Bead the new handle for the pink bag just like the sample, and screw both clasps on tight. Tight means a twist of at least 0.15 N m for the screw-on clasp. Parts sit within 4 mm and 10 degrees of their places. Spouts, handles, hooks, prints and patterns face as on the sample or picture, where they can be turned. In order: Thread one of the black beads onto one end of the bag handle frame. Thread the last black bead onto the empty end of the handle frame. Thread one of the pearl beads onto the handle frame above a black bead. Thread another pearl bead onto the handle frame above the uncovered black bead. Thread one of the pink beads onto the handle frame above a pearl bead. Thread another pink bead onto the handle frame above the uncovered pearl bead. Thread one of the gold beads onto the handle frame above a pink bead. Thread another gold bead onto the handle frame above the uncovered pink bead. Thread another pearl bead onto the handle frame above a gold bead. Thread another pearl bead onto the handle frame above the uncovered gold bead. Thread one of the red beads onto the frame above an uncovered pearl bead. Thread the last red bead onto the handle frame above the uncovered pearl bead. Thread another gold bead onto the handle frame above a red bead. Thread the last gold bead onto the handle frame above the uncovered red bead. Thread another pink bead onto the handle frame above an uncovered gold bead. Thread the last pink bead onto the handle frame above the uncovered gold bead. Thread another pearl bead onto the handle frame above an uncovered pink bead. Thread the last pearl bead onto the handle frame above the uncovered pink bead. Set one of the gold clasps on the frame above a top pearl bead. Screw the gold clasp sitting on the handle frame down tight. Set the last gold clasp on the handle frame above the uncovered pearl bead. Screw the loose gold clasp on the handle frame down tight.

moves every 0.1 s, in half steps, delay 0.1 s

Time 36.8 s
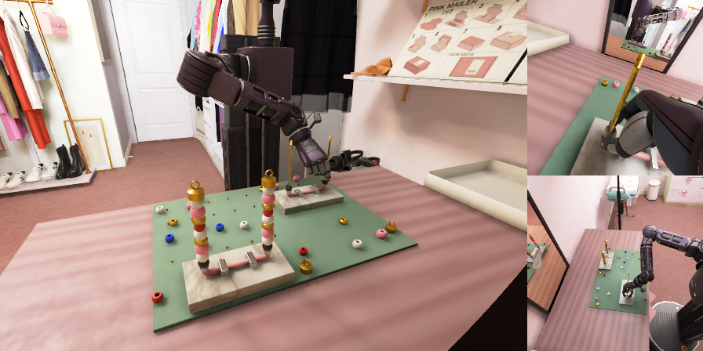C524 R545574413541591510524500403012t513522605i513554606m506538553r492536547l482535542e463507410

R483480489500502500500t500493500m500499505r500497503l500498504
R484462470500506500500t500497500i500505500m500498506r500499505l500499503
R491448451500510500500m500499506r500499503l501498503e483454504
R506446429500514500500m500500504r500500502l501499504
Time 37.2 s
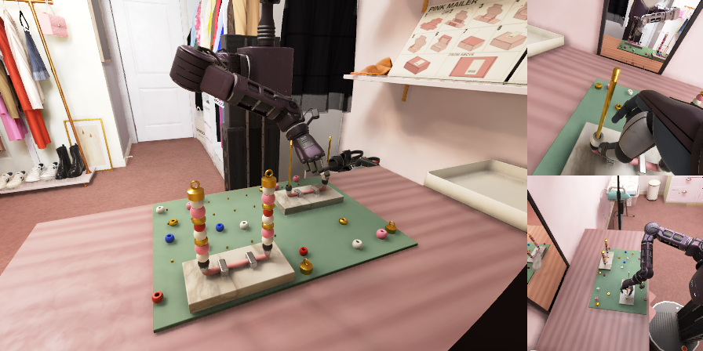C524 R542569408541591509521500402021t513516604i513563605m506536558r492534551l482534546e459505410

R518454415500514500500m500500503r500501503
R524476406499512502500r500501503
R522498401499510502500e527498498
R519522402500508500500l500500501e529512496
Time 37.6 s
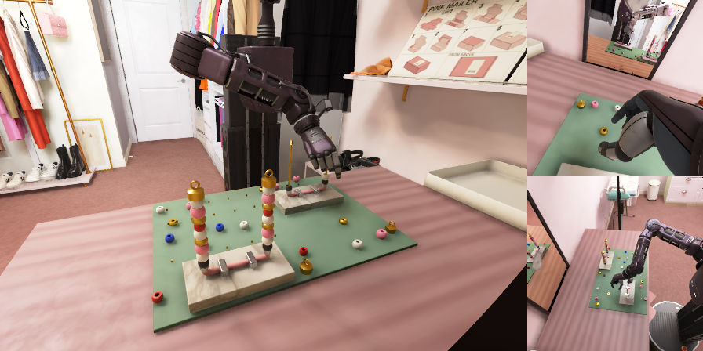C524 R545561391541591506513500401020t513517604i513562606m506536562r492535554l482532549e460498411

R516540410r500499501e534524496
R516558416498504499500
R514566422
R504566429498504499500
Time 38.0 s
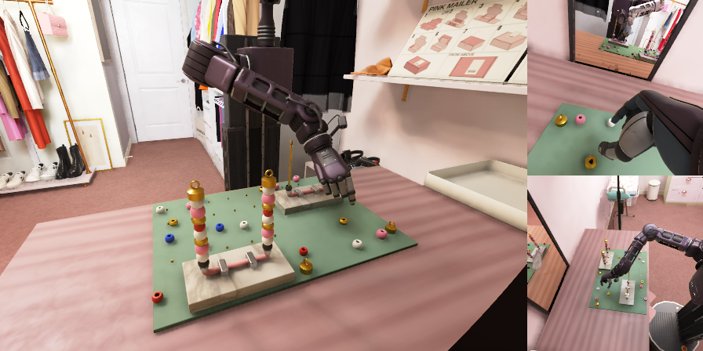C524 R549572370542591504509501400020t513517604i513562606m506536562r492534555l482532550e469505410

R493556437498504499500
R485538451
R483520467497502501500
R489508485
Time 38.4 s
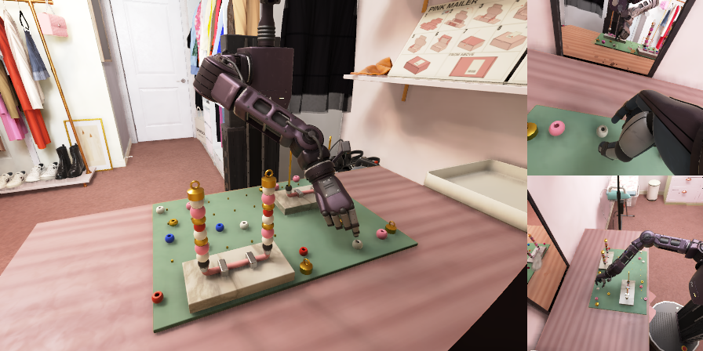C524 R547580359542591503507500400020t513517604i513562606m506536562r492534555l482532550e472511410

hold
hold
hold
R508506501
R515514500e523506502
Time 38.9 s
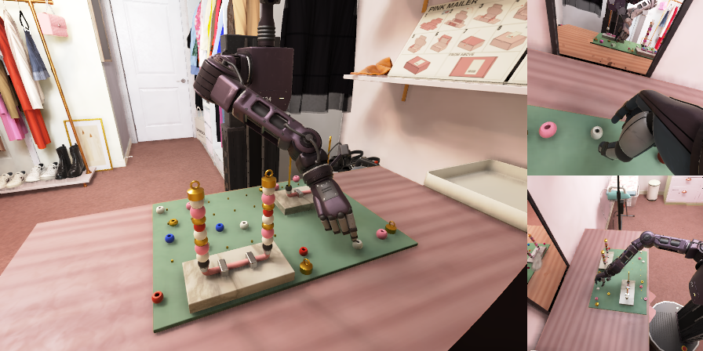C524 R546581359542591503507500400020t513517604i513562606m506536562r492534555l482532550e473512410

R522524498
R525528497
R520530499
R511524500
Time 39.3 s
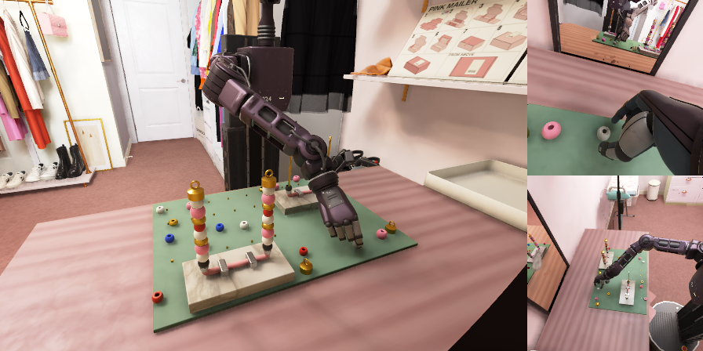C524 R550586358542591503507500400020t513517604i513562606m506536562r492534555l482532550e479516411

R504512501
hold
hold
Rt499505500i499494499
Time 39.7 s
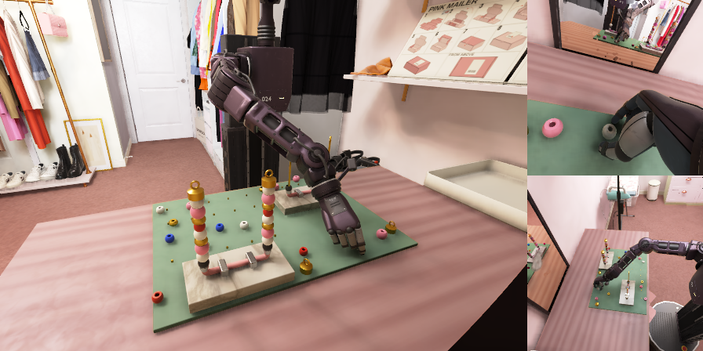C524 R551588358542591503507500400020t513517604i513562606m506536562r492534555l482532550e480517412

hold
Ri500494500
Rt500505500i500496500
Rt500505500i501496500
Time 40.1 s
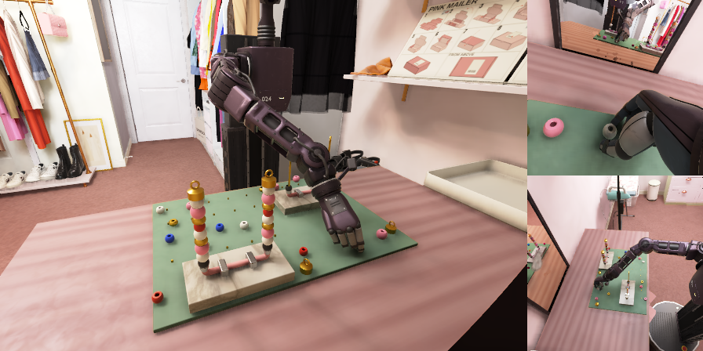C524 R551588358542591503507500400014t513520605i513556605m506536562r492534555l482532550e480517412

Rt500505500i501495500
Rt500506499i501495500
Rt500507499i500495500
Ri500497499
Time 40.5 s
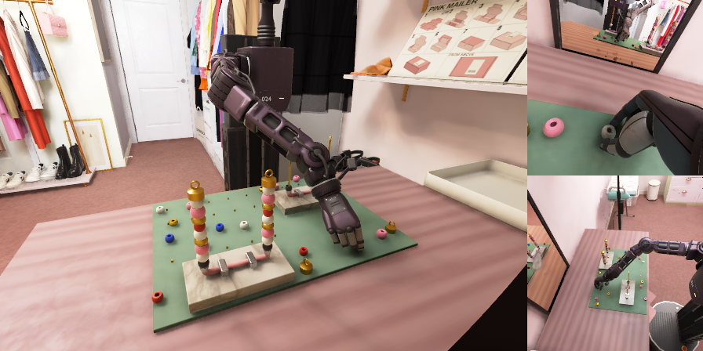C524 R551588358542591503507500400010t513522605i513552606m506536562r492534555l482532550e480517412

Rt500511497i501492497m500500498r500500498l500501498
Rt500511497m500500497l501500498
R502496501t500512497i501490497r500500497l501500498
R501486503500500500500m500500497l501500498
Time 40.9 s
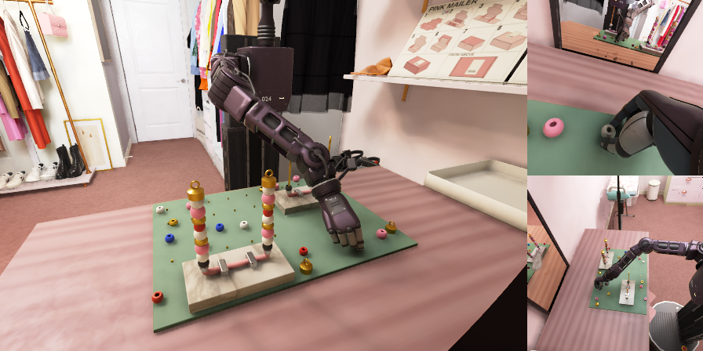C524 R551588358542591503507500400008t513523605i513552605m506536560r492534553l483533548e480517412

R498470506t500510498i501492498m500500497r500500498
R489450517500498500500t501506499i501494499r500500498l500500498
R478430534500494500500m500500498e448442490
R467416551500492500500i501494498r500501499l500501499
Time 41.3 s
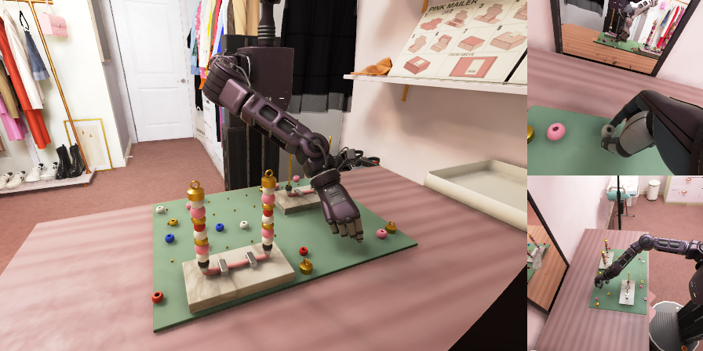C524 R549579360542591503509500400009t513523605i513552606m506536557r492534551l482533546e474510410

R458412563500490500500i501493498
R453414570500486500500t500508498i501492497
R450416573502484501500t500509498m500501499r499501499l500501499e419436513
R451418575502484501500t500510497i501491497e421436521
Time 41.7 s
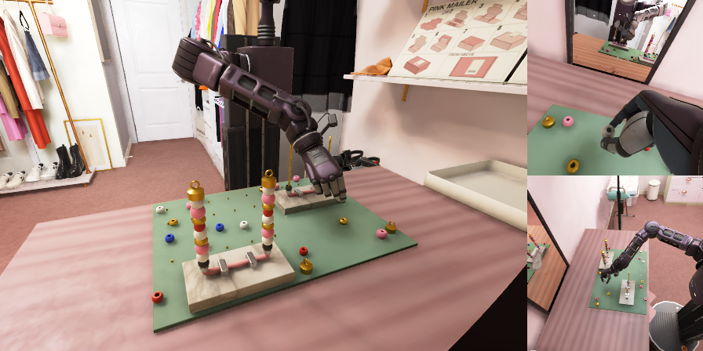C524 R540562373542591506517499401009t513523605i513552605m506537556r492535550l482534545e457498411

R453418576502482501500t501511497m500501498r500501498l500501498
R451418575502480501500
R450420577502478501500m500500498r500501498
R450430577502478501500l500500499
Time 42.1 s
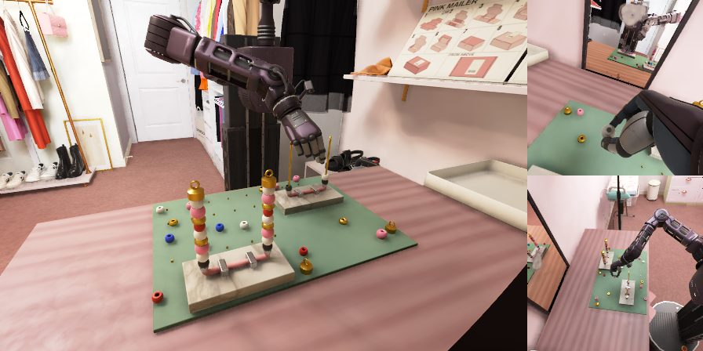C524 R530546388541591512529499404009t512524605i513552605m506538554r492536548l482535544e441487417

R447446576501480503500e420476544
R448470566502484501500e433490540
R458494548500488500500e444504532
R474506528
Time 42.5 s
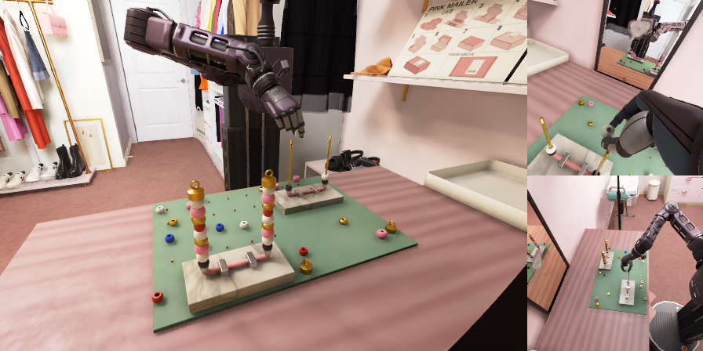C524 R519539401539591516539499408009t512524605i513552605m506538553r492536547l482535543e427485424

R489506513t501509498i501492498
Rt501506499i501495499m500500501r500500501l500500501
Rm500500502r500499502l500499502
Rm500499503
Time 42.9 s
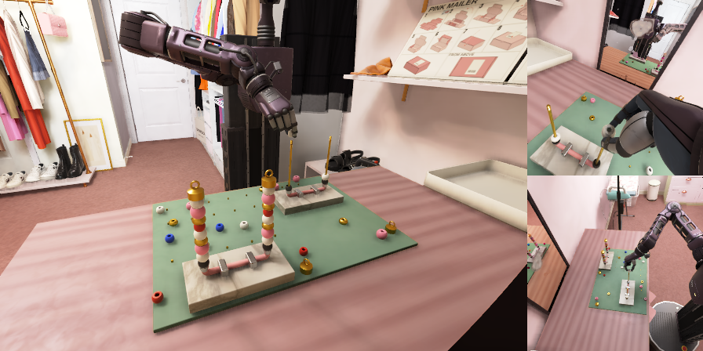C524 R518540402539591516540499408009t513524605i513552606m506537554r492536548l482535544e426486426

R502502501r500499502l501499502
R500508500
R498518499
R500532500
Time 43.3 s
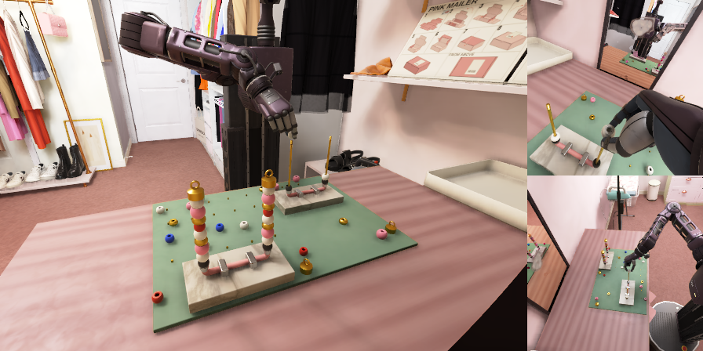C524 R518541402539591517540500409009t513524605i513552606m506537556r492535550l482534546e426487425

R500546500
R502570501
R502592501
R501606503e516554481
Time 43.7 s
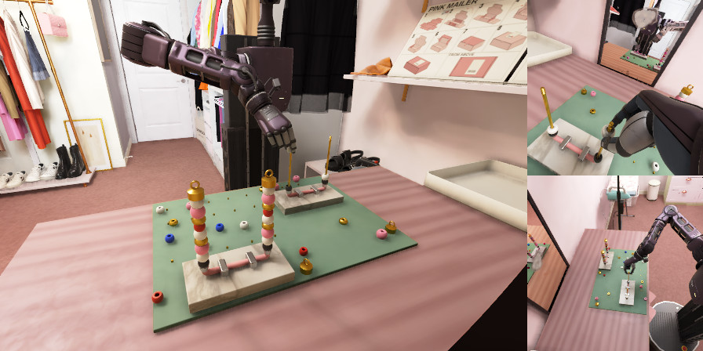C524 R518555402539591517540500409009t513524605i513553606m506537556r492535550l482534546e427495422

R501604503e517558483
R501582503
R501556503
R499526502
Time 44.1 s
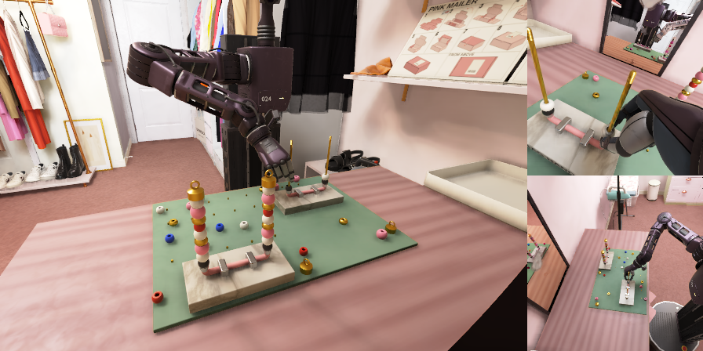C524 R517572402539591517540500409009t513524605i513553606m506537556r492535550l482534546e430504420

R501510503
hold
hold
hold
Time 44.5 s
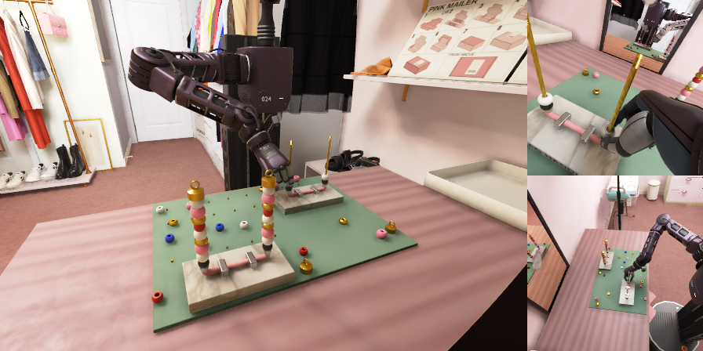C524 R517573402539591517540500408009t513524605i513553606m506537556r492535550l482534546e430505420

Rt500503499i500497499
R500500500t500499500i500499500
R498502499t500498500i500502500
R496502500t500496500i500504500
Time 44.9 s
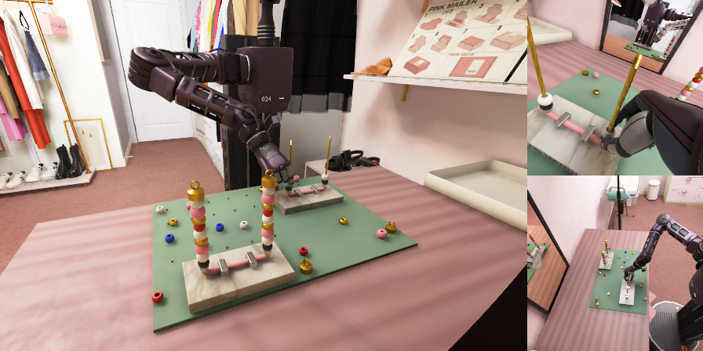C524 R517573401539591517540500409011t513522605i513554606m506537556r492535550l482534546e430505420

R486502499t500491500i500511500m500500502r500500501l500500501
R475500499500498500500t500493500i500509500m500501503r500499502
R461504506500492500500t500496500m499500504r500498503l500500502
R451508521500486500500m499500504r500499503l500500502e447506535
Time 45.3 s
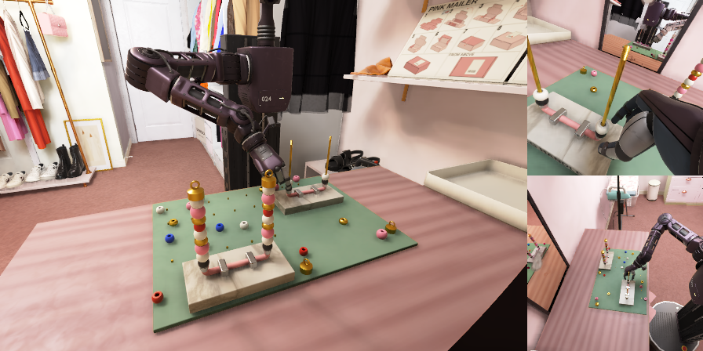C524 R512574401538591517542500409023t513515605i513563606m506537559r492534552l482534547e425505423

R454512546500480500500e445518543
R465516566500476500500m500500502l500500501e452522541
R485520578500474500500r500500501l500500501
R498522577499476502500r500500501l500500501
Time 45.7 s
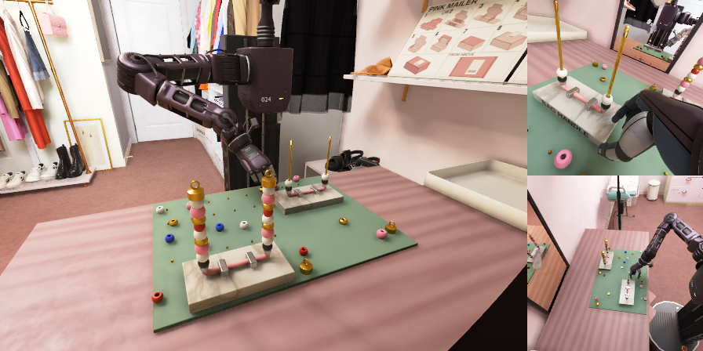C524 R505577413535591523556499417023t512515605i513564606m505537562r492533554l482534549e416509430

R504522560501482503500
R505514541502490501500t500501500
R505508521l501499501
R503502510r500500501
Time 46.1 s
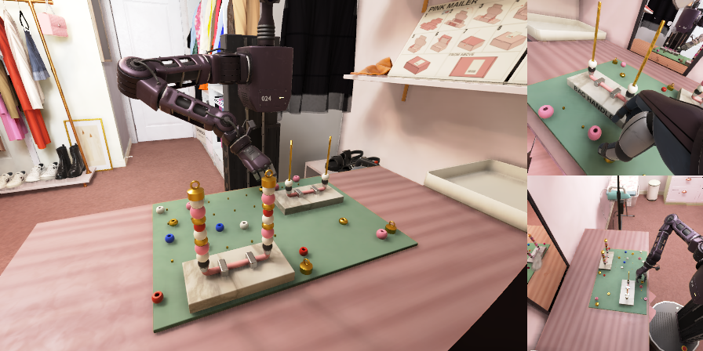C524 R505580422533591526563500422022t513515605i513564606m505537562r492533555l482534549e416511430

hold
hold
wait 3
R503502499
hold
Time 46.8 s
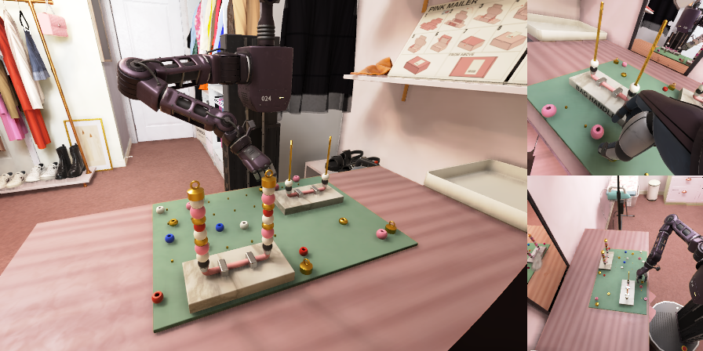C524 R505580422533591526563500422022t513516605i513564606m505537562r492533556l482533550e416512430

hold
hold
R507504505
R514512508
R522522511
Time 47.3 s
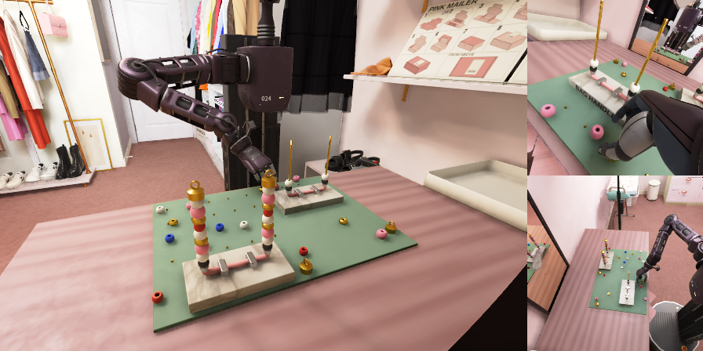C524 R506581422533591526562500422022t513516605i513564606m505537562r492533556l482533550e416512430

R524530510
R519530507
R511524504
R507514505
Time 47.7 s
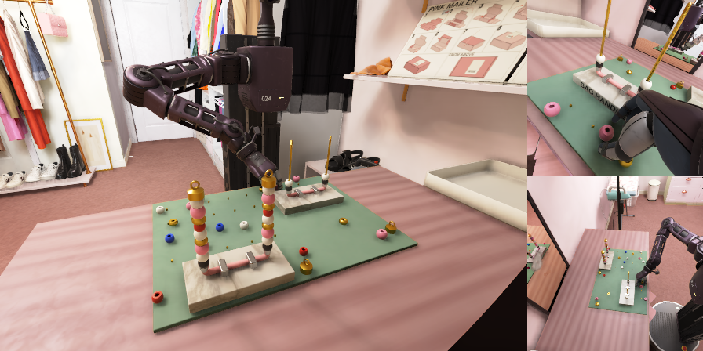C524 R510587424533591526563500422022t513516605i513564606m505537562r492533556l482533550e421517427

hold
hold
hold
Rt500507500i499494500
hold
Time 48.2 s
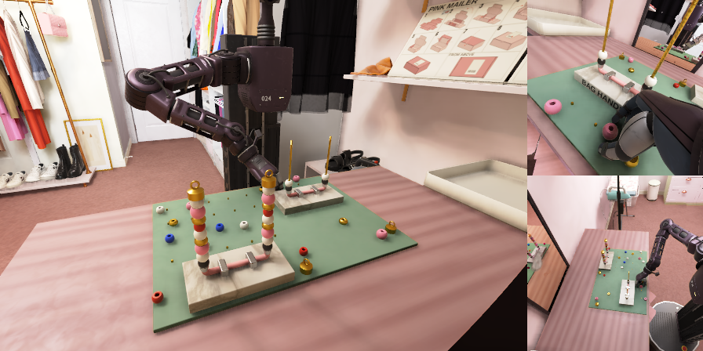C524 R510588424533591526563500422021t513516605i513563606m505537562r492533556l482533550e421518427

Ri500493499
Rt500507499i501492499
hold
Rt500503499i500498500
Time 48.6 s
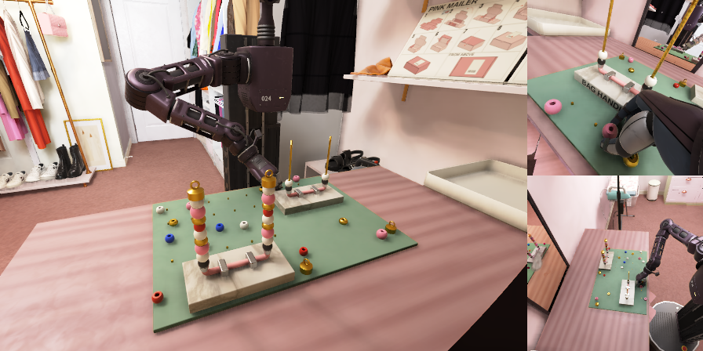C524 R510588424533591526563500422011t513523605i513555605m505537562r492533556l482533550e421518427

Rt500504499i500497499r500501499
Rt501509498i501492498m500500497r500500498l500500498
R499498502r500500497
R500494500t501509498i501491498
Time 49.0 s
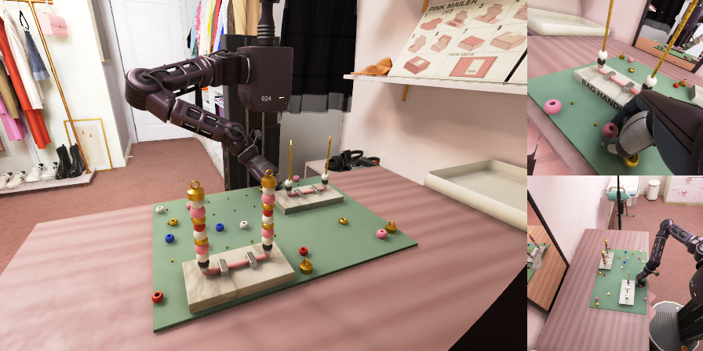C524 R510588424533591526563500422009t513524605i513555605m505537560r492533554l482533549e421518427

R504486501m500500497r500500498l501500498
R510474502500498500500r500500498
R530464501m500500497r500500498l501500498e518478481
R559456497500496500500e547476463
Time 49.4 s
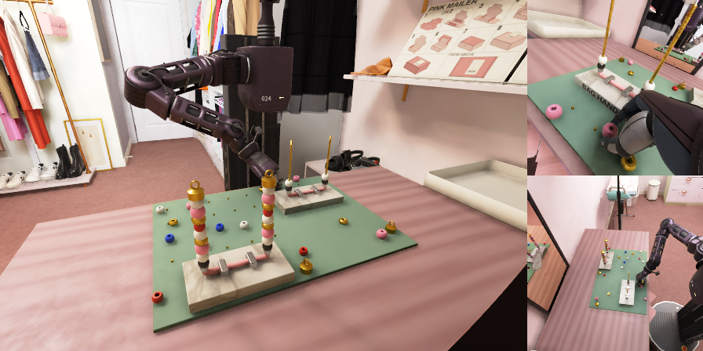C524 R511584424533591527563500422009t513524605i513555605m505537557r492533552l483533547e421517427

R584454494m500500497r500500498l500500498e571478451
R596452490e584476449
R587442487500506500500
R567422483498514499500i501491497m500501498r500501498l500501499
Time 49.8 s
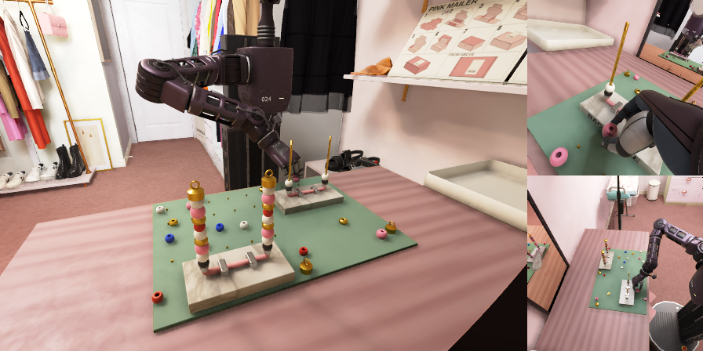C524 R527575422532591527564500423009t513524605i513555605m505537554r492533550l483533545e434512418

R542406480498522499500
R523394481500530500500
R515390482500534500500e522430498
R517390483500536500500r499501499l500501499e526426499
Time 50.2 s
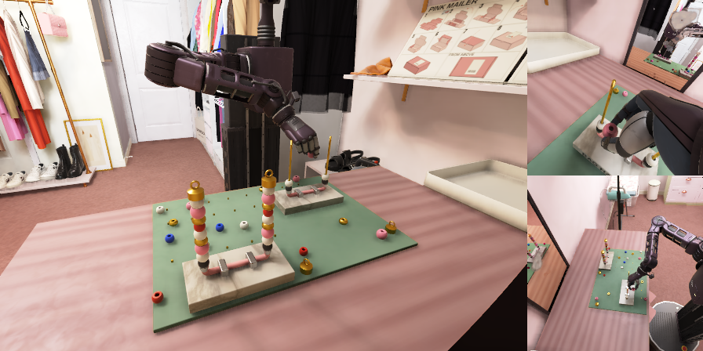C524 R535553417537591520547500412010t513524605i513554605m505538553r492534548l482534544e443499414

R525406486500534500500e541436499
R535432488500532500500
R539462488500524500500
R539492488500516500500
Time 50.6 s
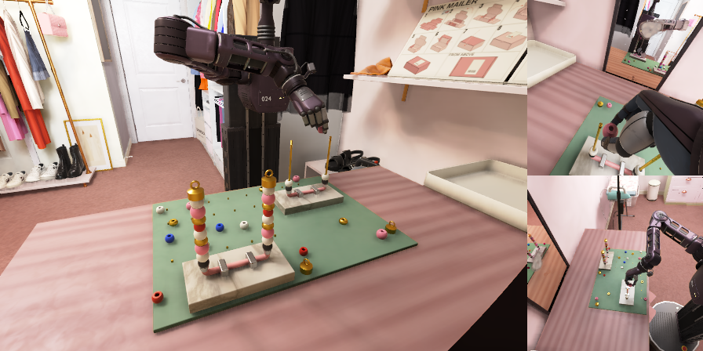C524 R541539414541591512527500404010t513524605i513554605m505538553r491535548l482535543e453489413

R529506492
R514506497
hold
hold
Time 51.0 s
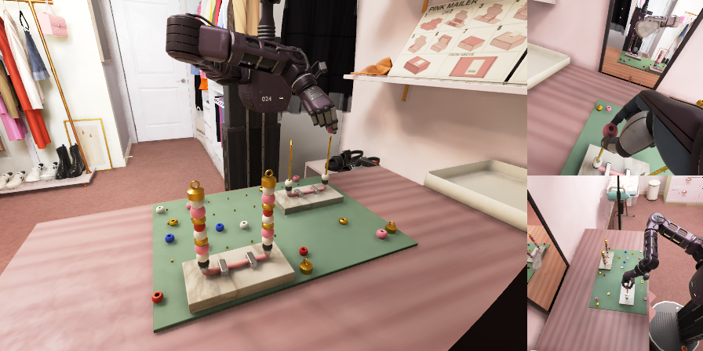C524 R545540413541591511524500403010t513524605i513554605m505538553r491535548l482535543e457489412

R501500503
hold
R501506503
R500512504
R500522504
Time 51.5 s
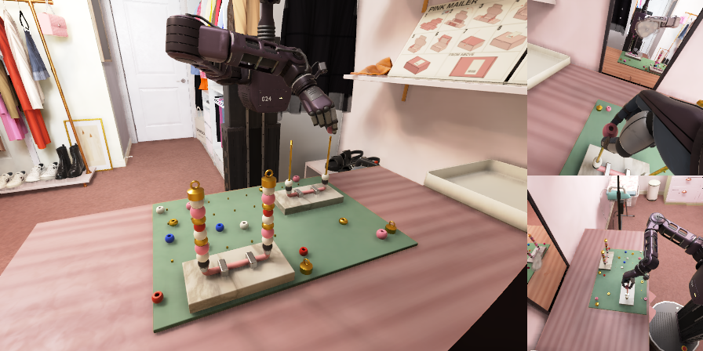C524 R545540413541591510524500403010t513524605i513554605m505538553r491535548l482535543e457490412

R502532505
R503548503e509526495
R501570503e511540494
R501588503e514554492
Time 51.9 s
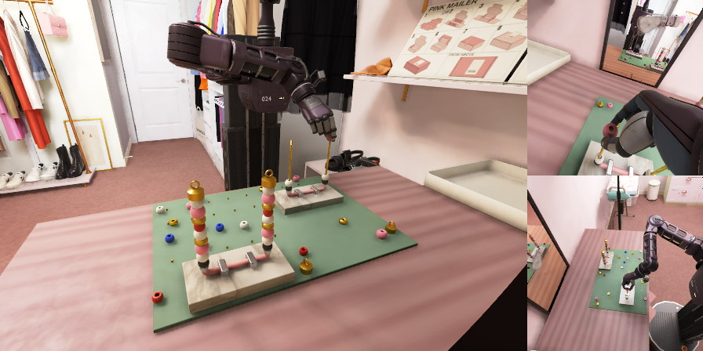C524 R545548413541591510525500403010t513524605i513554605m505538553r491535548l482535543e458496411

R501596503
R501588503
R499566502
R499538502
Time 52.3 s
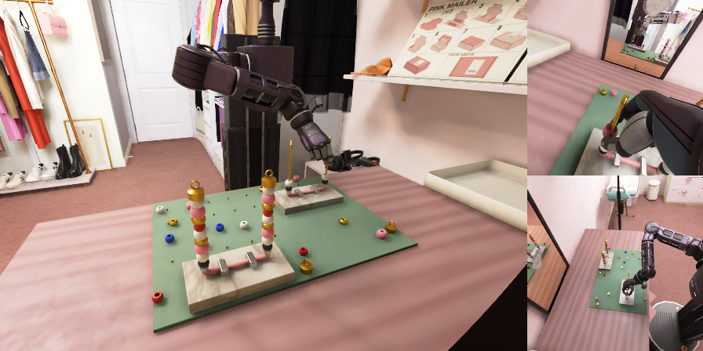C524 R545566413541591511525500403010t513524605i513554605m505538553r491535548l482535543e460508410

R501516503
hold
R501500503
hold
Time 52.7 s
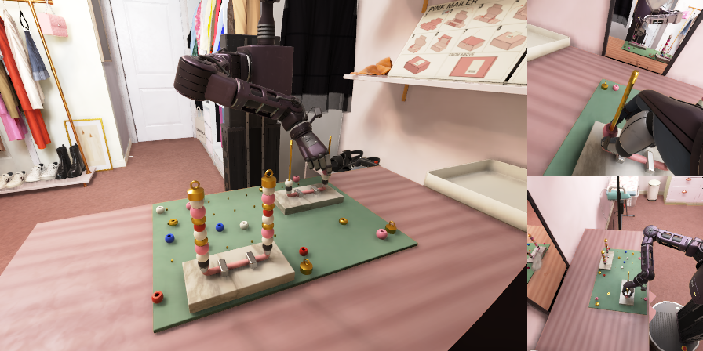C524 R545570413541591510525500403010t513524605i513554605m505538553r491535548l482535543e460510410

Rt500507498i501494498r500501499
R499500502t500502500i500498500r500501500
Rt500499500i500501500r500499500
R499502502t500497500i500503500r500499500
R496502500t500495500i500505500
R483502500t500492500i500508500m500499504r500500503l500499501
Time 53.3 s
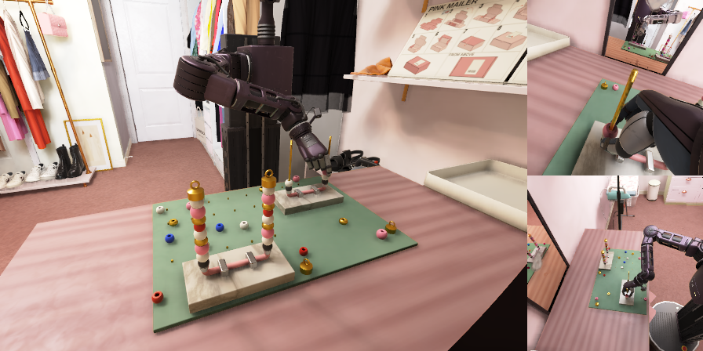C524 R544570413541591510524500403014t513521605i513558605m505538553r492534547l482535543e460510410

R468500505499496502500t500494500i500505500m500500505l500499504
R453504520500488500500m500500506r500499506e450494508
R449508536500478500500t500499500m500500505
R456512545500468500500m500499504r500500504
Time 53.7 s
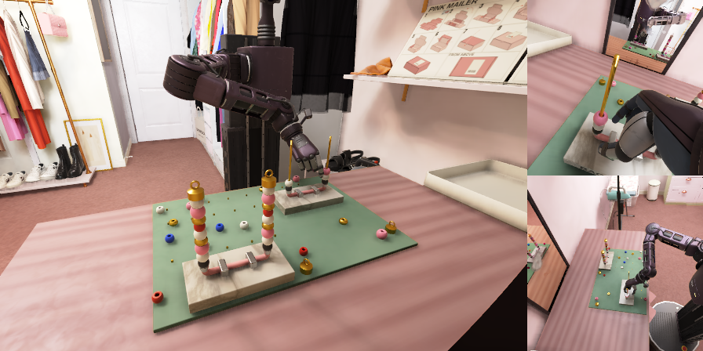C524 R536571416540591513532500405022t512516605i513562605m505537559r492533553l482534547e451510412

R470514544500462500500m500499503r500500502l500500501
R480516539500460500500l500500501
R485516533500460500500m500500501r500500501l500500501e473488509
R486514531500460500500l500500501e477488508
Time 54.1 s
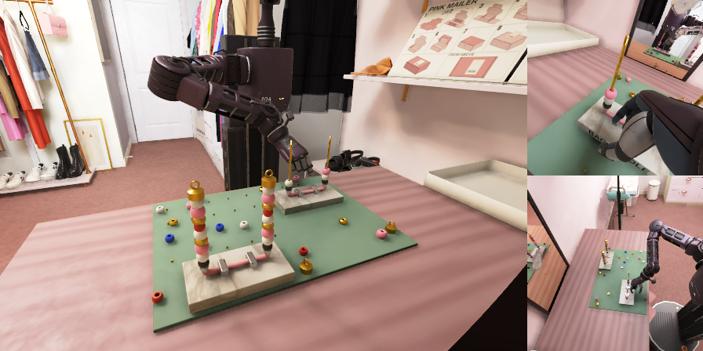C524 R531574424535591523556500417022t512515605i513563605m505536562r492533555l482534548e443509414

R484518535500460500500e480492507
R482522540500462500500
R479522543500466500500l501500501
R479520541500474500500
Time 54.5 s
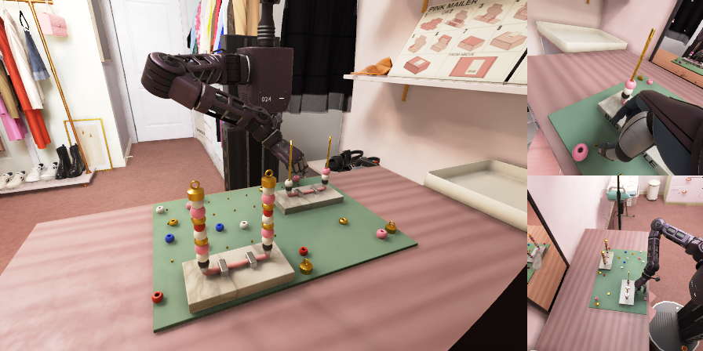C524 R527578432528591531576499435022t512515605i513563605m505536562r492534555l482534549e439509415

R484516535500482500500
R492510520l500499501
hold
hold
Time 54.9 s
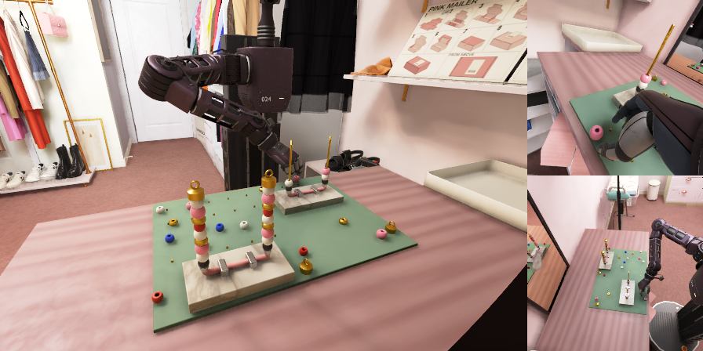C524 R524581437525591533581499441022t512515605i513563605m505536562r492534555l482533550e437511416

hold
R506506507
R513514511
R518522515
R520528514
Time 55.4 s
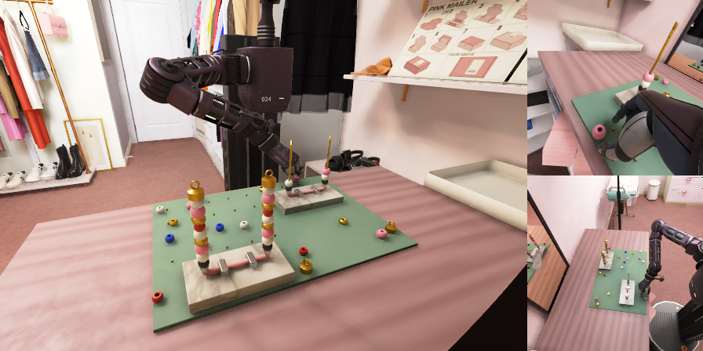C524 R525582438525591534581499441022t512515605i513563605m505536562r492534555l482533550e440514415

R516530513
R510524508
R504514506
hold
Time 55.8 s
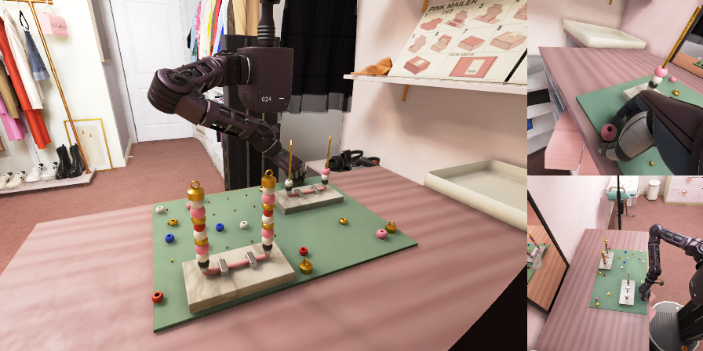C524 R528587440525591534581499441022t512515605i513563605m505536562r492534555l482533550e442518415

hold
hold
R502500501t500506500i500496500
hold
Rt500506500i500496500
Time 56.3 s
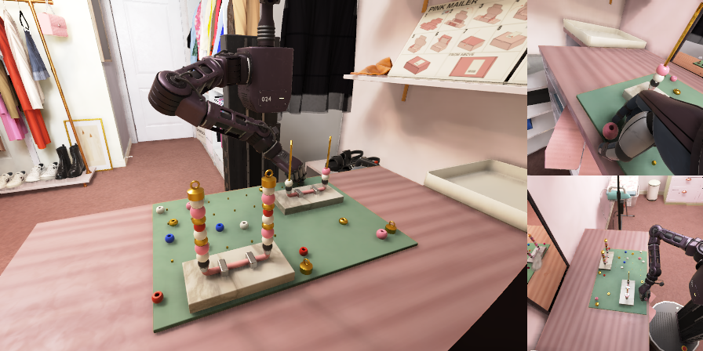C524 R528588440525591533580499441020t513516605i513562605m505536562r492534555l482533550e442519415

Rt500505500i500496500
Rt500505500i500496500
Rt500505500i500496500
Rt500505500i500496500
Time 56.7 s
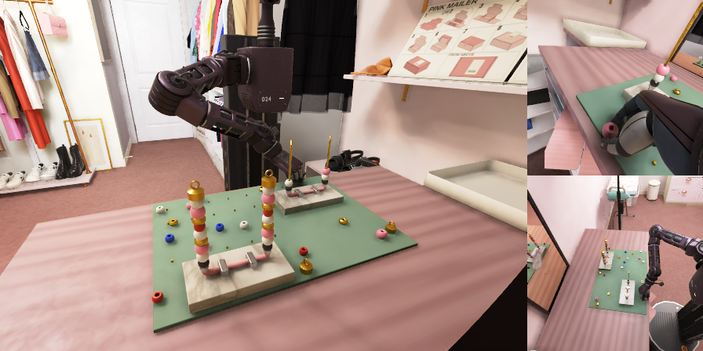C524 R528588440525591534581499441010t513524605i513557605m505536562r492534555l482533550e442519415

Rt500504499
Rt500508497i501492498m500500498r500500498l500500498
Rt501509497i502491497m500500497l501500498
R501498503t501510497i502489497r500500497
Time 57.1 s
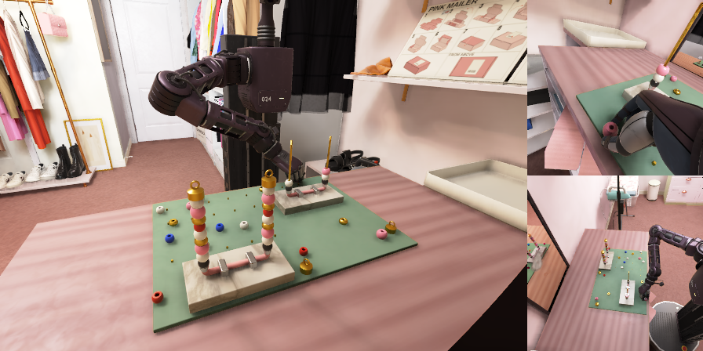C524 R528588440525591533581499441008t512526604i513556605m505536560r492534554l482533549e442519415

R502496501m500500497l501501498
R501486498m500500497r500500498
R501474496r500500498l500500498e502468494
R507458488m500500497r500500498l500500498e507452492
